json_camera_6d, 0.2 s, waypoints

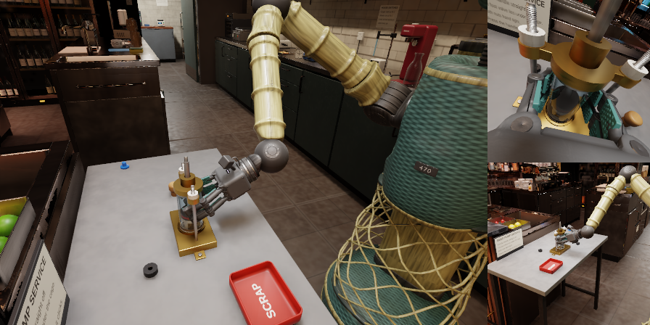R -128 101 656, -85 51 -10, -37 -47 80, 57. Base. Camera 496, 3 -87 -48
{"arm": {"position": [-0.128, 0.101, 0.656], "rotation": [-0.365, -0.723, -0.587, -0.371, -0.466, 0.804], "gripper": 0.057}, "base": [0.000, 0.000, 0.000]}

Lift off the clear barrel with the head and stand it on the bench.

{"arm": {"position": [-0.128, 0.085, 0.647], "rotation": [-0.364, -0.723, -0.587, -0.372, -0.466, 0.803], "gripper": 0.047}, "base": [0.000, 0.000, 0.000]}
